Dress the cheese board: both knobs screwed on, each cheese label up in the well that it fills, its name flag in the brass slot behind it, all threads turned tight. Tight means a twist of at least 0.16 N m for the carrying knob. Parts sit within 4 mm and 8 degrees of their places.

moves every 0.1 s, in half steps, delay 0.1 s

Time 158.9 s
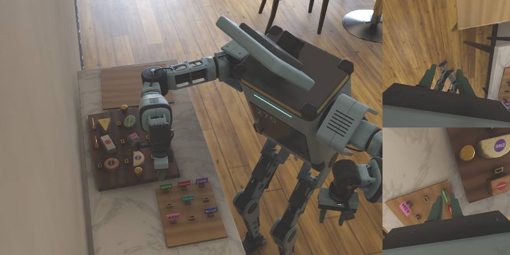C543 R478842549500600500485500599019e468791625 L613819484500600500401500515048e688780492

R513506494500492500500
R501500498
hold
hold
R500500500
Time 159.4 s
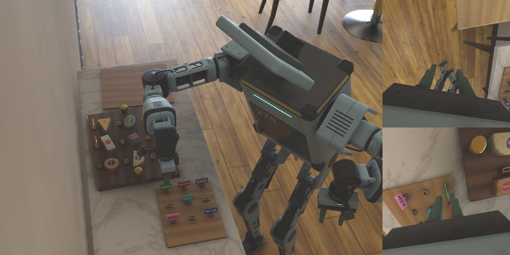C543 R481843547500600500478500598019e469793623 L612819484500600500401500515048e688780492

R500504500
R500514500
R500524500
R500526500
R500526500
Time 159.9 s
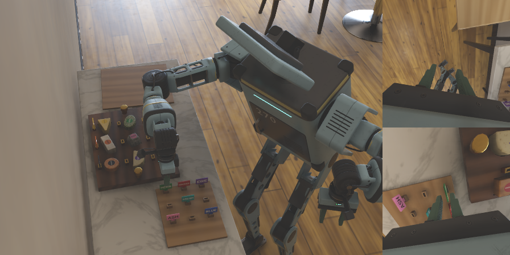C543 R481846547500600500479500598019e469794623 L612819484500600500401500515048e688780492

R500526500
R500524500
R500520500
R500514500
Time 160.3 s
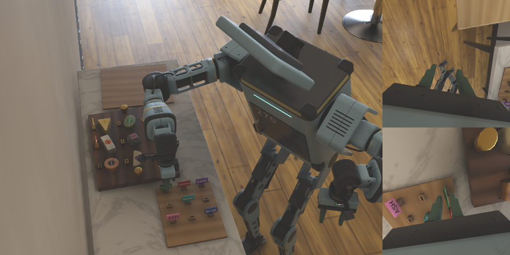C543 R481851547500600500479500598019e469797623 L612819484500600500401500515048e688780492

hold
hold
R500500500500500500481
hold
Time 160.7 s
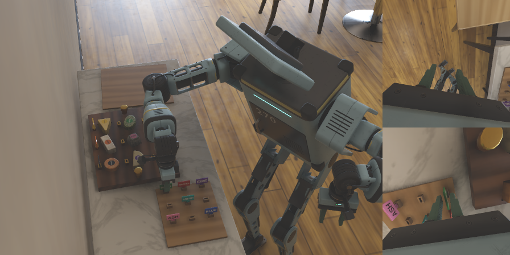C543 R481853547500600500479500598019e470797623 L612819484500600500401500515048e688780492

hold
hold
hold
hold
R500454500
